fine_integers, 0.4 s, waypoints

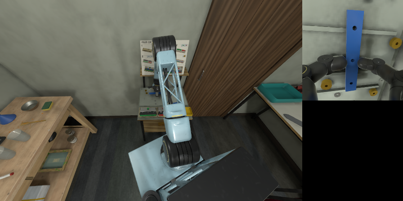R 745 -249 32, 20 -7 -98, 91 -35 21, 18, tips 0 -22 158, 30 111 168, 0 19 160, -30 111 168. Camera 9 170 936, 57 -27 -78, -43 -90 0
74533,-24947,3184,24420,16739,1880,1793,0,-2224,15784,3034,11066,16785,0,1899,16007,-3034,11052,16776

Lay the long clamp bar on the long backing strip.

74165,-24797,5513,24359,16691,1930,358,0,-1625,15468,3034,9807,17552,0,952,15540,-3034,9773,17459
